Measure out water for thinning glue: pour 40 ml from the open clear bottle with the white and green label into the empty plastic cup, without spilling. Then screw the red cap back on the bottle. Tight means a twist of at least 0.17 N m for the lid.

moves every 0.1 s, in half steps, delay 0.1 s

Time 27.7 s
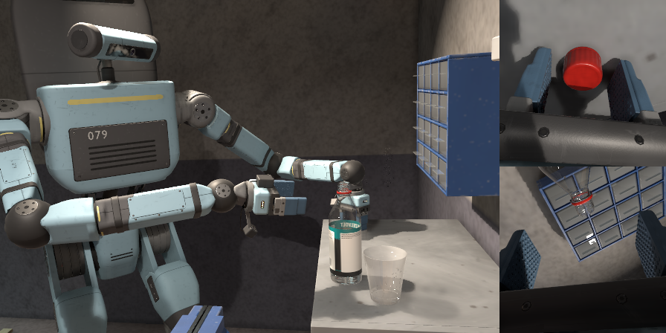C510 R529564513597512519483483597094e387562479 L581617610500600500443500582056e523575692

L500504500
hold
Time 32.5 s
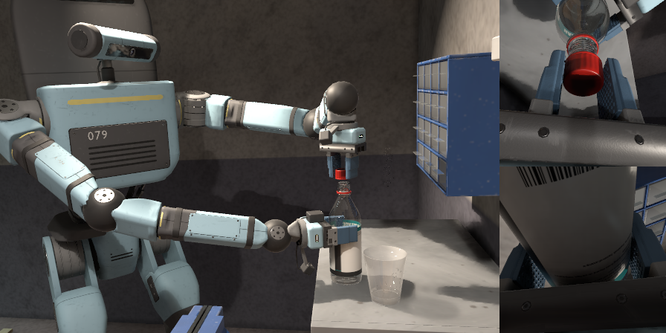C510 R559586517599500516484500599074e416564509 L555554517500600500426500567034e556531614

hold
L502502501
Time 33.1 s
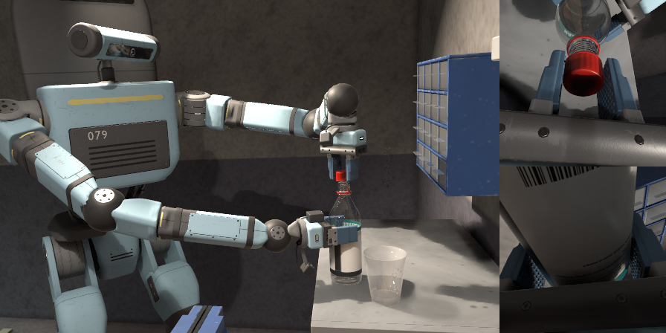C510 R559586517599500516484500599074e415564509 L556556517500600500426500567034e556531614

L502522501
L500522500
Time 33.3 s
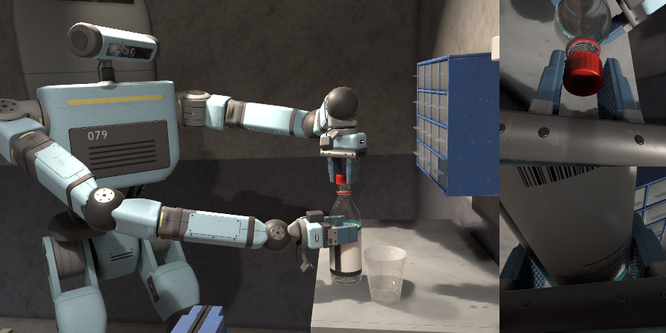C510 R559586517599500516484500599074e416564509 L556558517500600500426500567034e556532615

L500518500
L500514500
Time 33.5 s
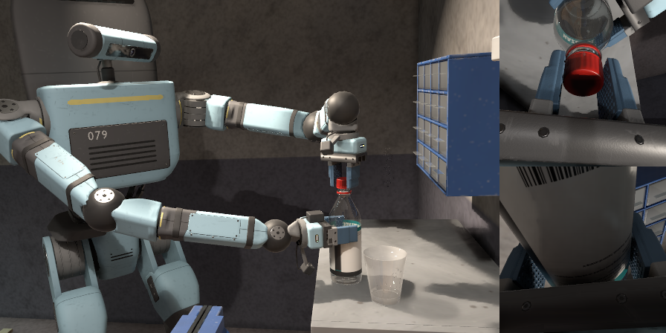C510 R559586517599500516484500599074e415564509 L556560517500600500426500567034e556533615

L500510500
hold
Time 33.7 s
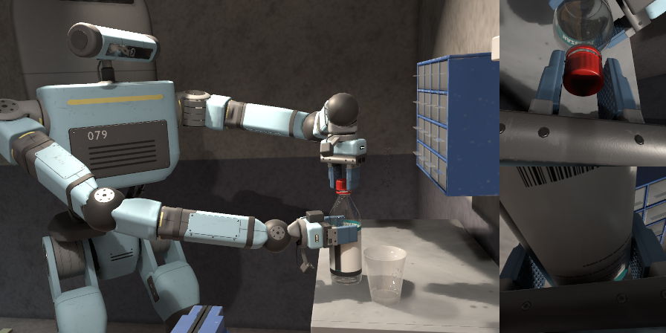C510 R559586517599500516484500599074e416564509 L556561517500600500426500567034e556534615

hold
hold
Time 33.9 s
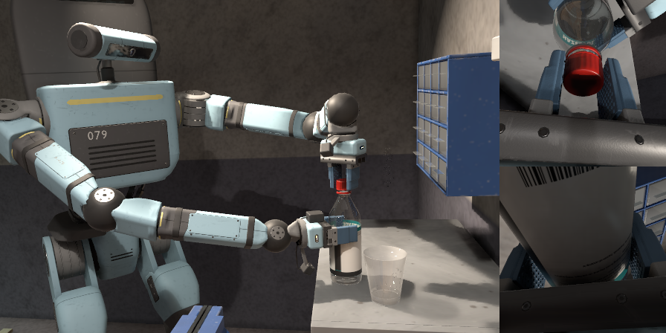C510 R559586517599500516484500599074e416564509 L556561517500600500426500567034e556534615

L500510500500512500500
L500510500500528500500
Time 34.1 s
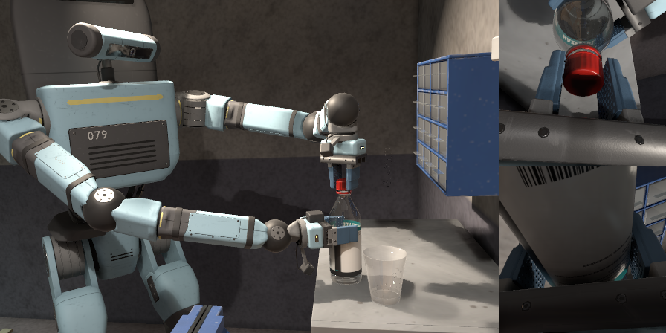C510 R559586517599500516484500599074e416564509 L556561517500600500427500568034e556534615

L500510500500550500500e502494504
L500510500500570500500e502492504
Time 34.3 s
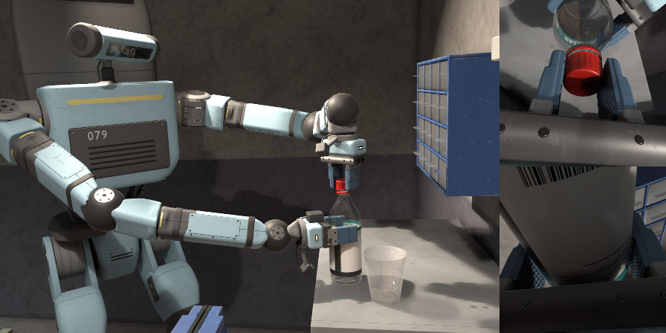C510 R559586517599500516484500599074e416564509 L556561517500600500437500578034e556533616

L500510500500586500500e502494501
L500510500502596501500e502494501
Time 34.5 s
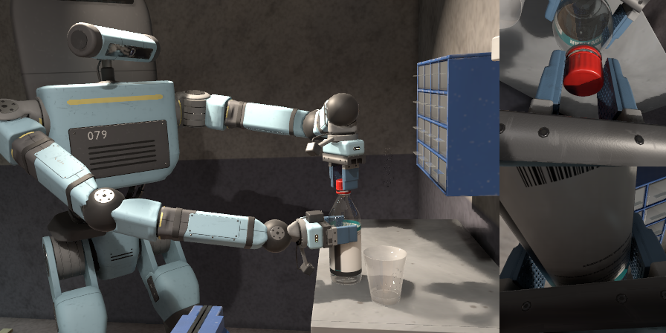C510 R559586517599500516484500599074e416564509 L556561517501600500454500589034e556532616

Re502492494 L500508500502598501500e502494501
L499508502502598501500e501498503
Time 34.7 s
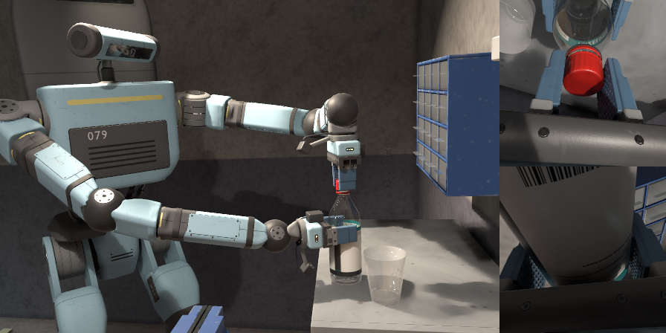C510 R559586517599500516484500599074e415565509 L556561517501600500498500600034e556531616

L499508502502598501500e501498503
L499508502502598501500e502494501
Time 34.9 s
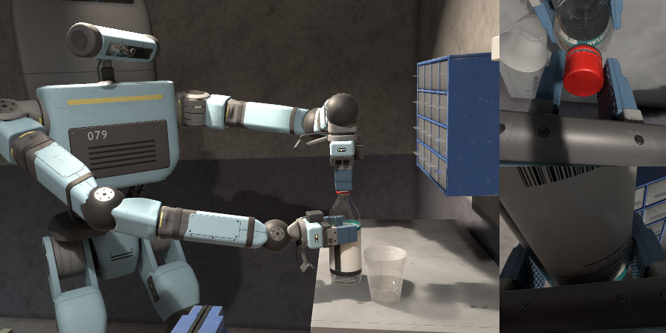C510 R559586517599500516484500599074e416564509 L556561517501600499534500594034e556531616

L499508502502600501500e502492501
L499508502502600501500e502492501
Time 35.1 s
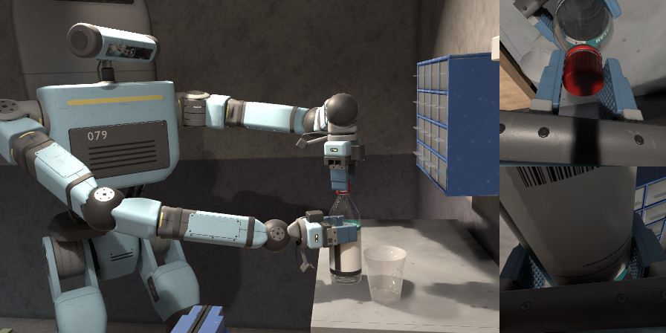C510 R559586518599500516484501599074e416564509 L556561517500600499566500575034e557530616

L501508503502598501500
L499508504503600499500
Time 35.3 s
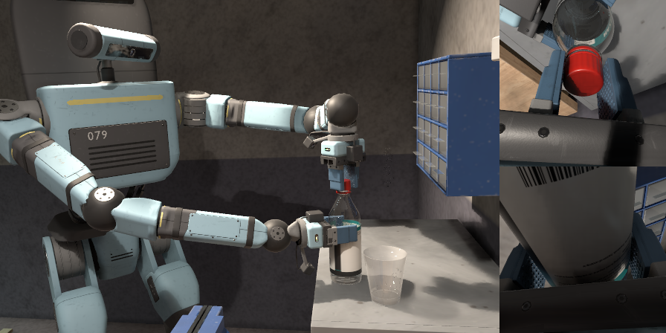C510 R559586518599500516484501599074e416564509 L556561517500600499589500546034e557529616

L499508504503600499500
L501508503503598499500
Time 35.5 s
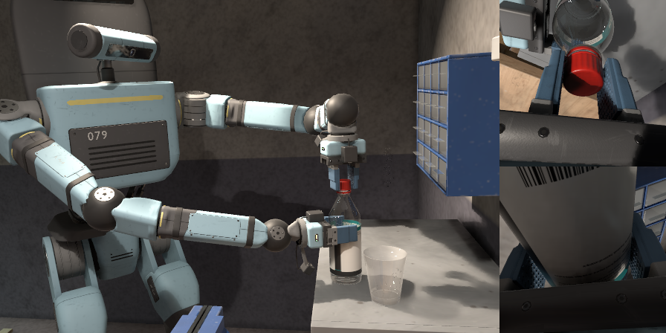C510 R559586518599500516484501599074e416564509 L555561517500600499600500509034e557529617

L501506503503598499500e501490498
L501506503503600499500
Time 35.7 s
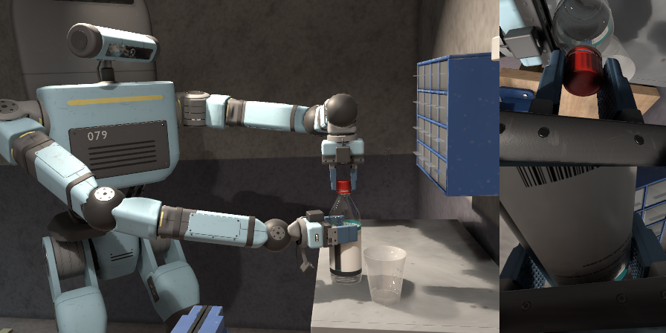C510 R559586518599500516484501599074e416563509 L555561517500600499596500473034e557528617

L502506504503600499500
L502506504503598499500
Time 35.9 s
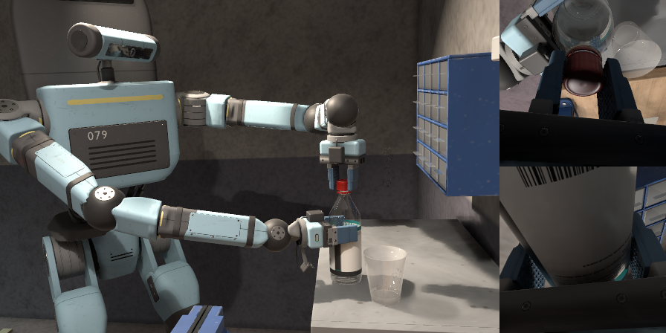C510 R559586518599500516484501599074e416563509 L555561517500600499585500447034e557527617

L502506504501598498500e502492501
L502506504501598498500
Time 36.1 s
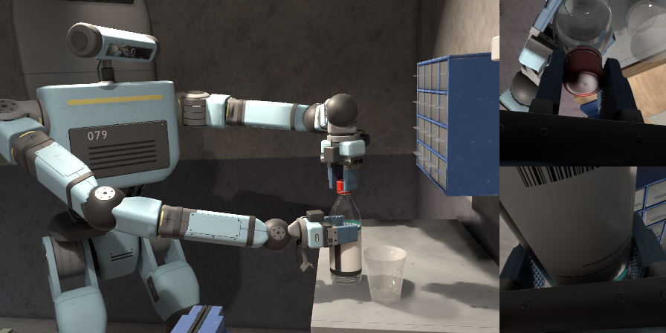C510 R559586517599501516484500599074e416563509 L555561517499600499552500414034e557527617

L503506502501598498500
L503506502501600498500
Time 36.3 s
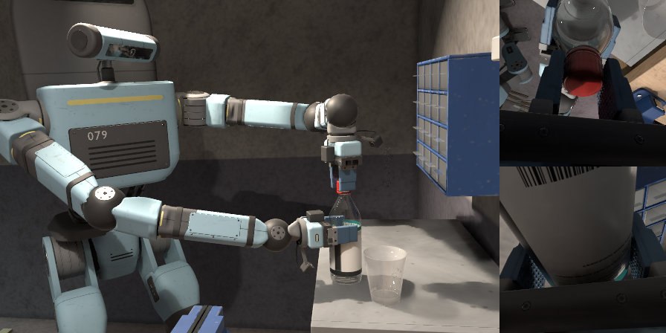C510 R559586517599501516484500599074e416563509 L555561517499600499517499401034e557526617

L502504501501600498500e501490498
L502504501501598498500
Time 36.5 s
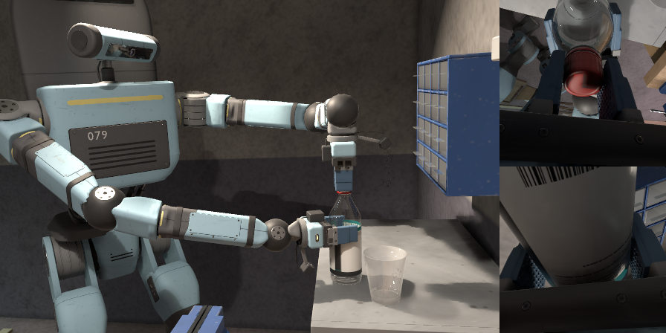C510 R559586517599501516484500599074e416563508 L555561517499600499489499401034e557526617

L502504501501590498500
L502504501499580497500
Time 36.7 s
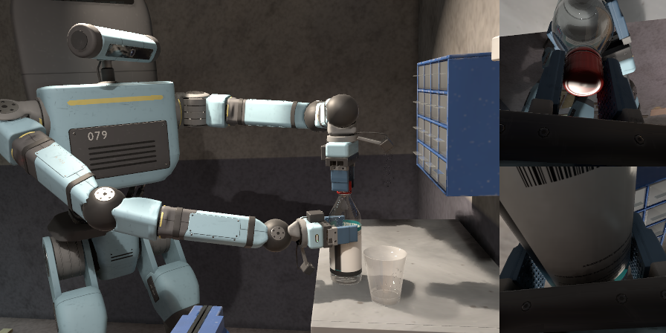C510 R559586517599500515485500599074e416563508 L555562517499600500454500411034e557525617

L502504501499560497500
L502504501500540500500
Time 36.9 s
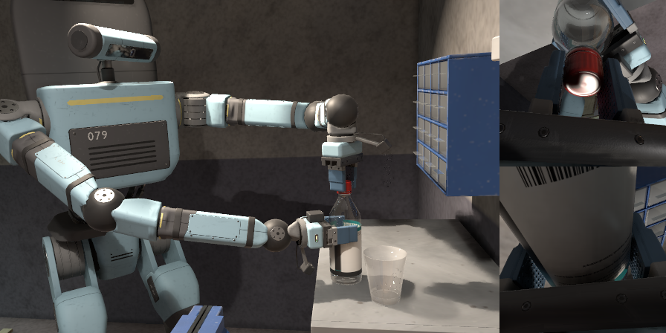C510 R559586517599500514486500599074e416564509 L555562517500600499427500431034e557525617

L499504502502526501500
hold
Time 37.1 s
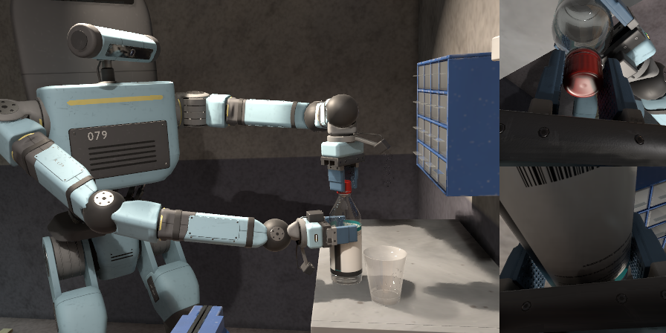C510 R559586517599500512488501599074e415566510 L555562517500600499421499439034e557525617

hold
R499502504502492501520 L499504502501510498531
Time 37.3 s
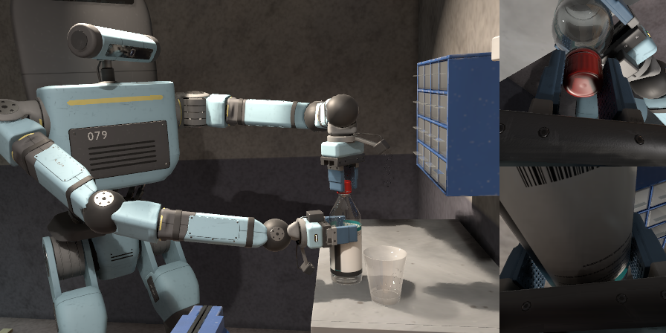C510 R559586517599500512488500599074e415566510 L555562517500600499420499440034e557525617

hold
hold
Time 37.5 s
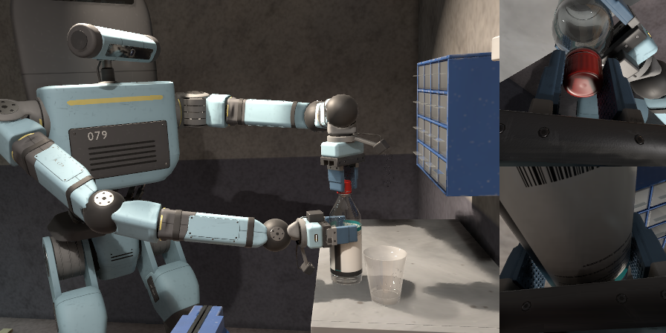C510 R559586517599500513487500599074e415566510 L555562517500600499420500440034e557525617

hold
R499498502
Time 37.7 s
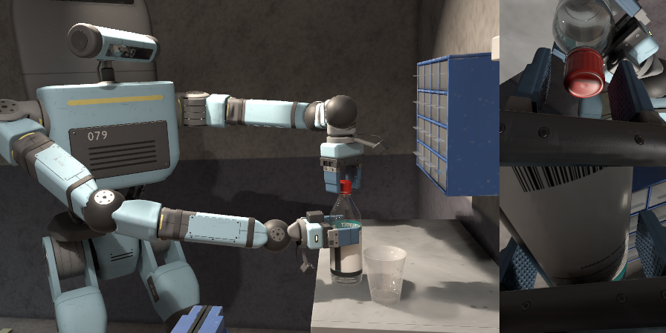C510 R559586517599500514486500599094e415565510 L555562517500600500419500442065e557525617

L500498500
hold
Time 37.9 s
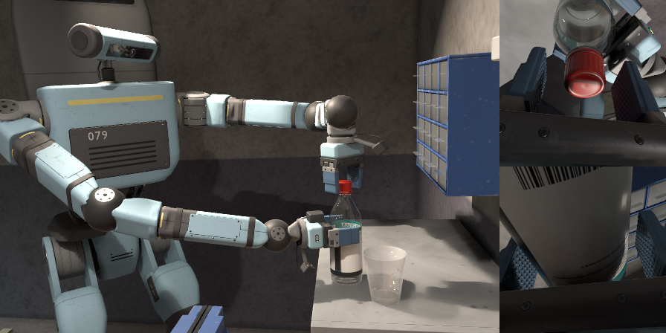C510 R559586517599500515485500599094e416564509 L555562517500600500418500443065e557525617

R491502499 L500494500
R481502497 L500486500
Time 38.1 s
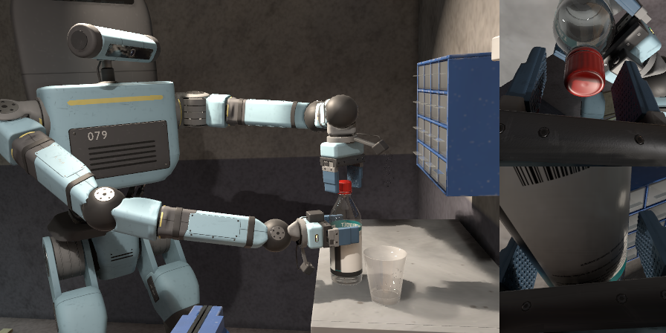C510 R559586517599500516484500599094e416564508 L555562517500600500418500443065e557525617

R466500494 L500474500
R452498493 L498462499e501480498
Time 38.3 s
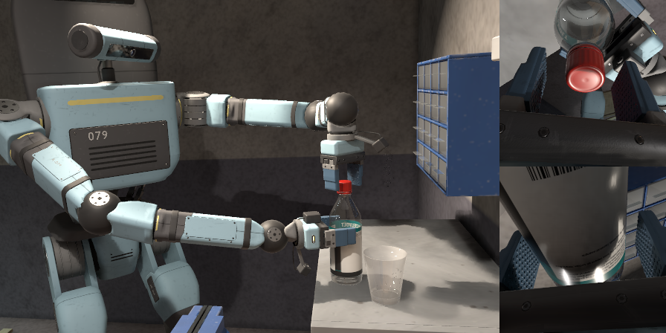C510 R556586517599500516484500599094e413565506 L555560517500600500418500443065e557524617

R439500491 L500452500e501474498
R430500490 L500446500
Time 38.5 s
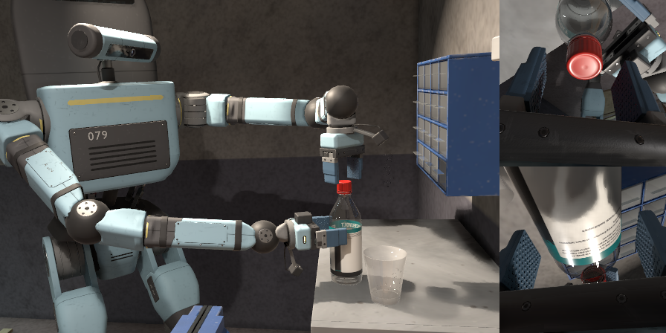C510 R552586516599501516484500599094e407569503 L555557517500600500418500443065e558522617

R434500491 L500450500
R445500493 L500458500
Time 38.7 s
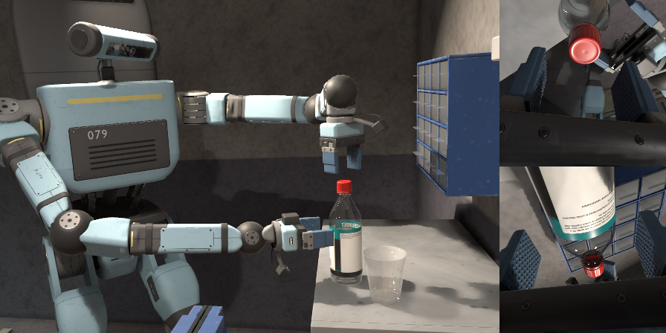C510 R542586515599501516484500599094e399574499 L555549517501600500418500443065e558520616

R463500495 L500472500
R478500497 L500482500
